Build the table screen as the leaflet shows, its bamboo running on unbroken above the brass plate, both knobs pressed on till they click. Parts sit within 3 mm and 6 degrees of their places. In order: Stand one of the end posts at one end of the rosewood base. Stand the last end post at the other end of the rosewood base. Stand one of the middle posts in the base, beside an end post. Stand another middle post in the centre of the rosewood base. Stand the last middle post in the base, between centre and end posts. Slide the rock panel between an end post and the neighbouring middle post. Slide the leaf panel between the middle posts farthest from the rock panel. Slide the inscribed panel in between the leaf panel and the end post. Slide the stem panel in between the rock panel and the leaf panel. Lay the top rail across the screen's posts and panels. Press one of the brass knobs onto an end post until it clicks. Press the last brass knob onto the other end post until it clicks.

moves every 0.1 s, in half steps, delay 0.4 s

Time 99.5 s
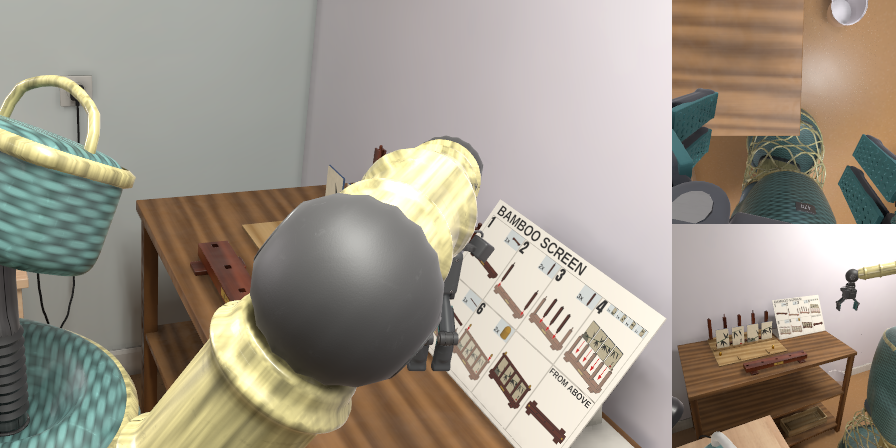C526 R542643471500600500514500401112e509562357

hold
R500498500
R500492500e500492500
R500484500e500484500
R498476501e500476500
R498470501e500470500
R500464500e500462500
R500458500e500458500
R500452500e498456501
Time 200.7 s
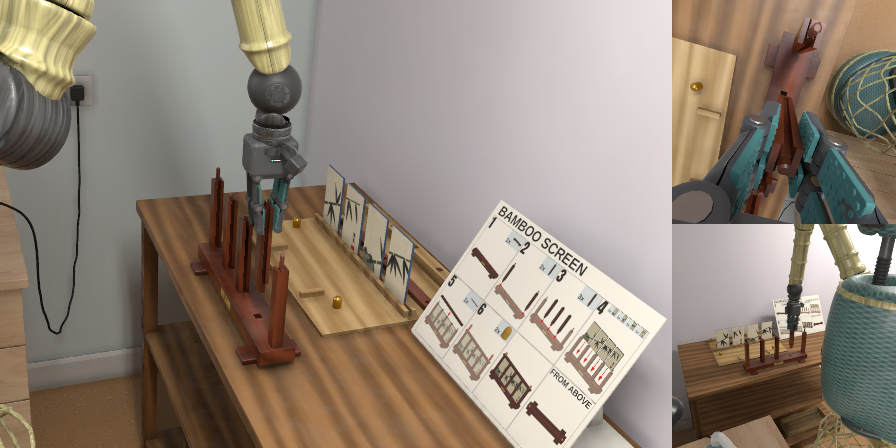C526 R486651568500600500409500460019e446481556

R500502500
hold
hold
hold
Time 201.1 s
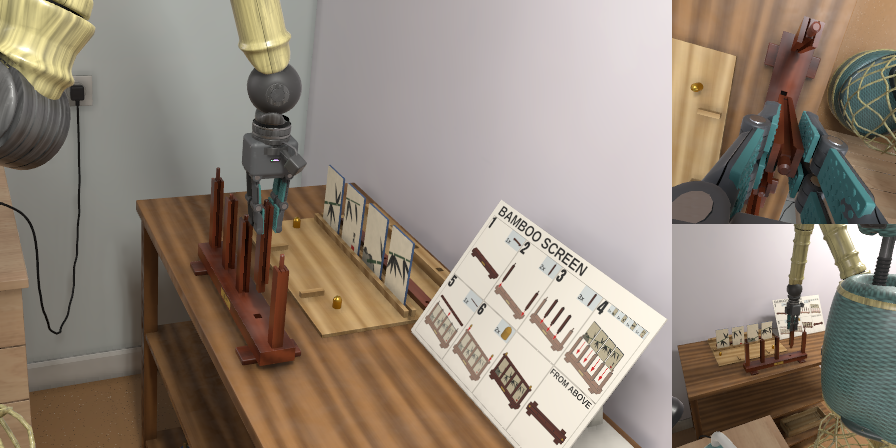C526 R486651568501600500408501460019e446481556

hold
R499516503
R499534503
R499546504
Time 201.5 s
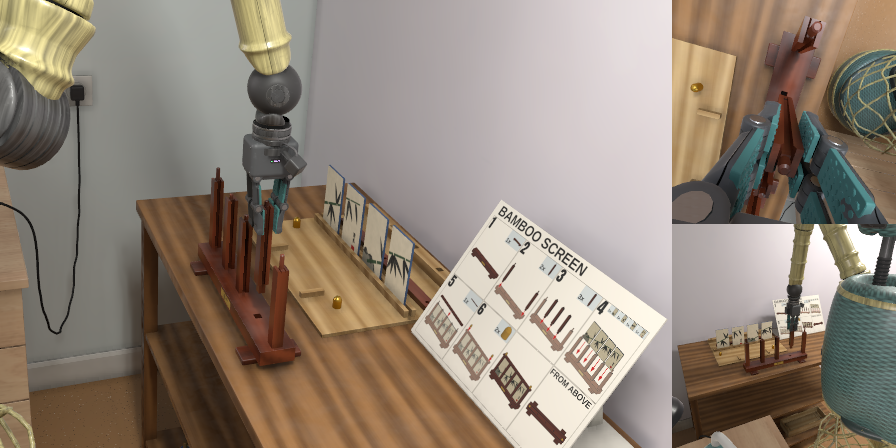C526 R486652568501600500408501460019e446481556

R499546504
R498538501
R497528499
R497520499
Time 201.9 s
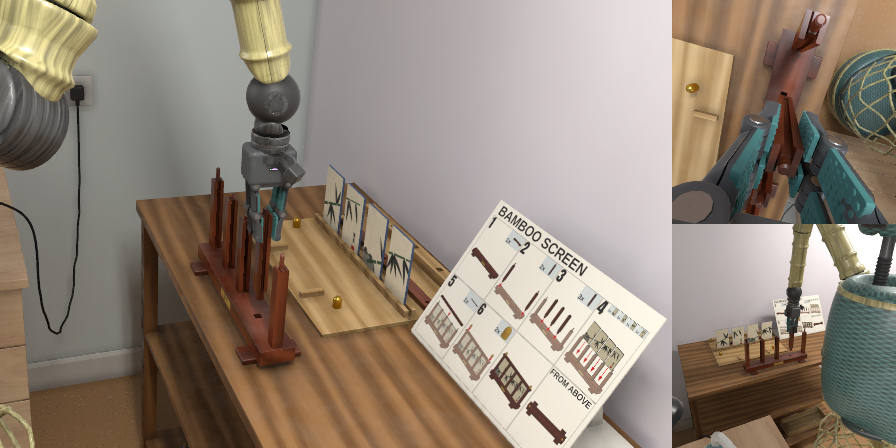C526 R486657569501600500408501460019e450484558

R498518501
R498518501
R500518500
R500516500
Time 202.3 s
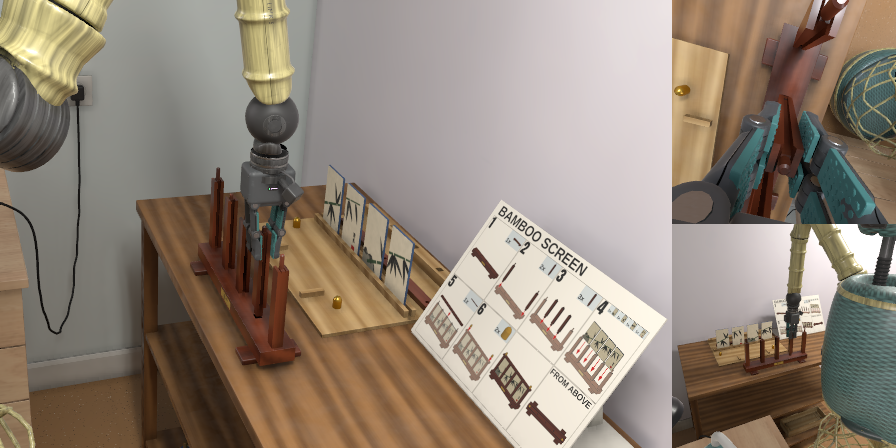C526 R486665569501600500408501460019e460490560

R498514501
hold
hold
R500500500
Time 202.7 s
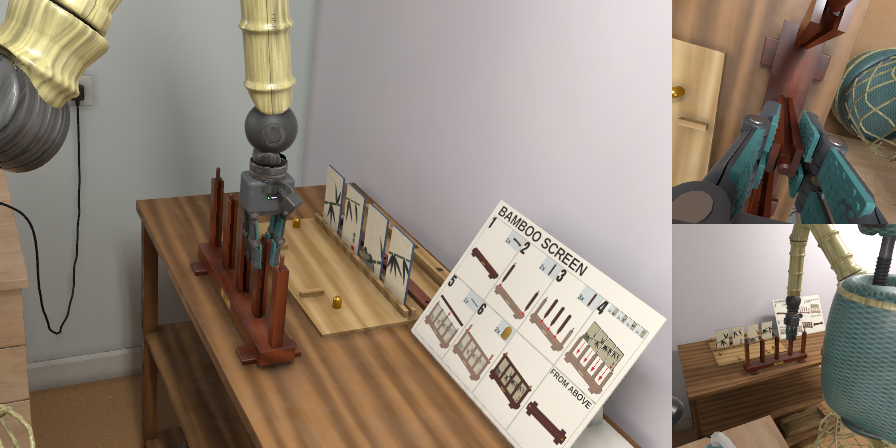C526 R486669569501600500408500460019e464493561

hold
hold
hold
hold
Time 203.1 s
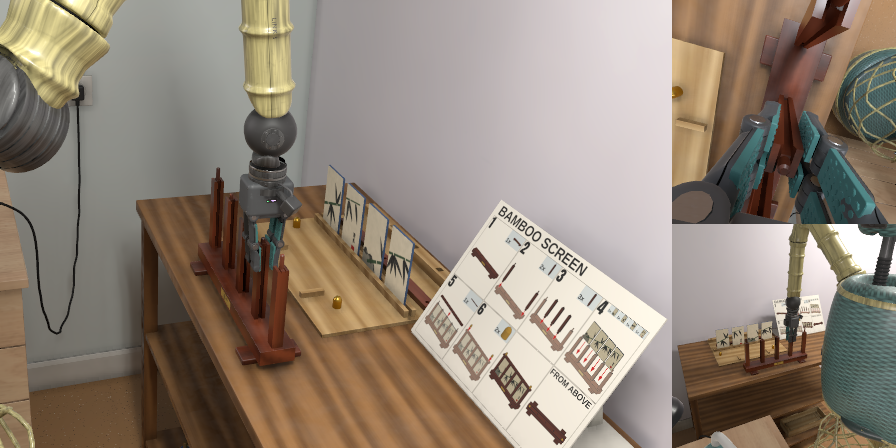C526 R486670569501600500408501460019e466494562

hold
hold
hold
R500500500500500500515
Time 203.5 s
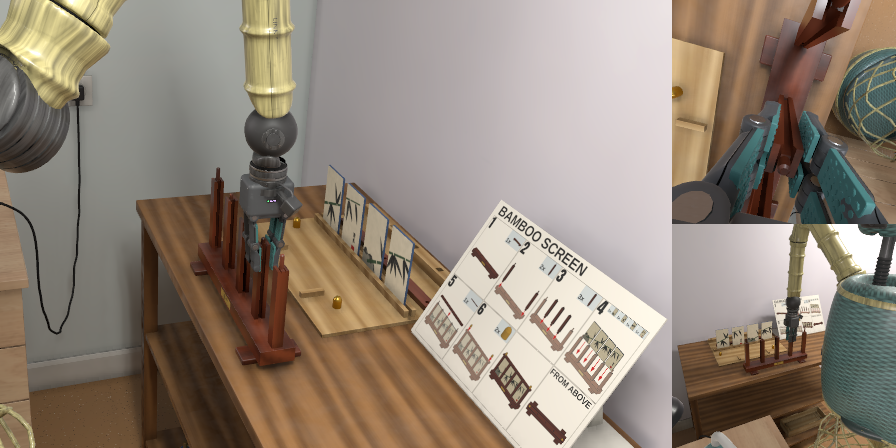C526 R486670569501600500408500460019e466494562

hold
hold
hold
hold
hold
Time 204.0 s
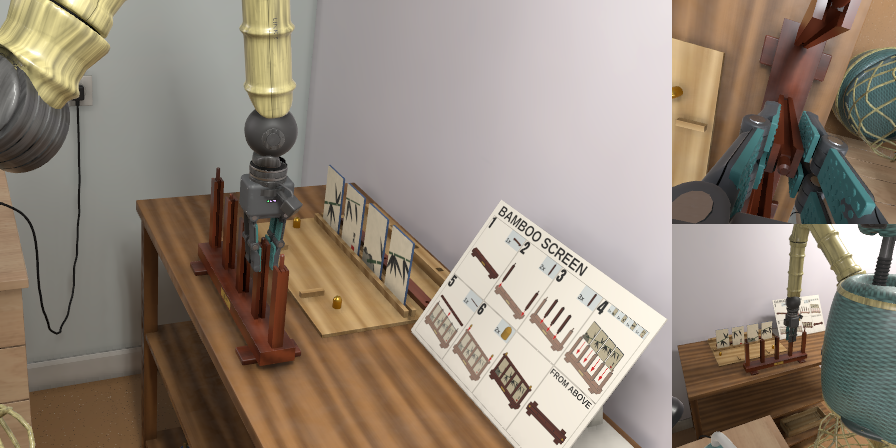C526 R486670569500600500408500460023e466494562

hold
hold
R498498501
R496498501
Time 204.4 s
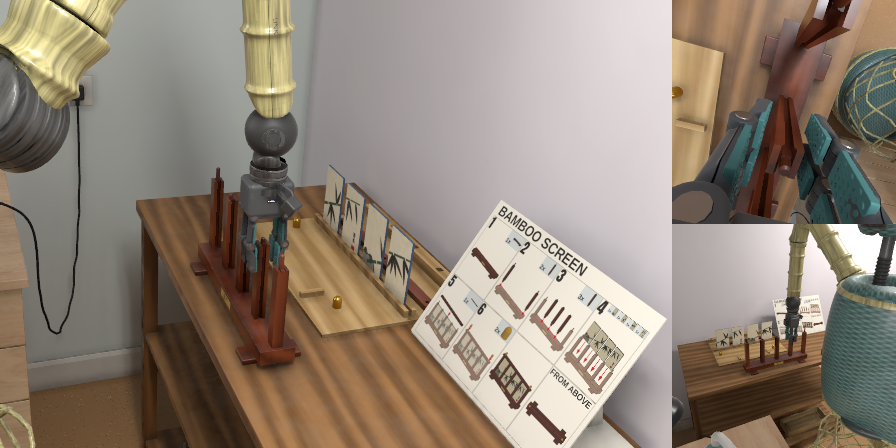C526 R486670569500600500408500460034e466494562

hold
hold
hold
hold
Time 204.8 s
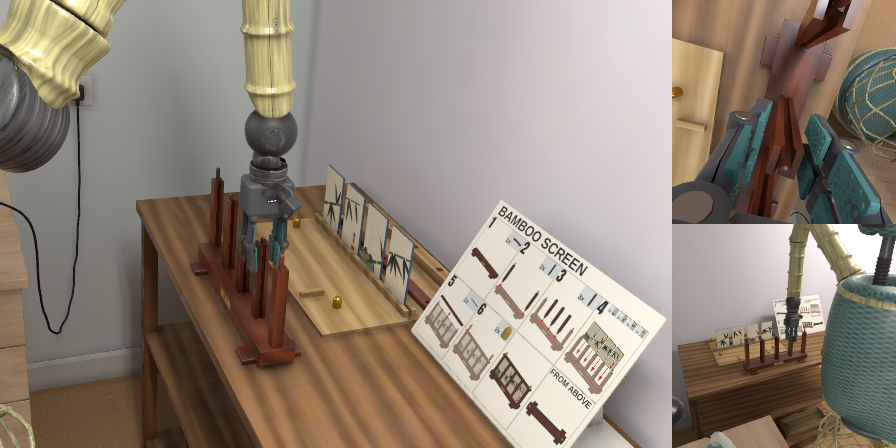C526 R486670569500600500408500460034e466494562

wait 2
R499478498500500500506
R501454497
R501424502
R506412513
